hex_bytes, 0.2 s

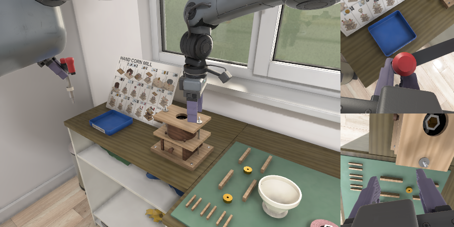R 66 364 655, 0 100 0, 32 0 95, 60. L -437 323 930, 57 82 7, 12 0 -99, 15. Base. Camera 1366, -1 49 87, 100 3 0

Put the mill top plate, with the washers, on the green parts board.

95A92A8088017FAA875CD800800800800800800FFF800800800
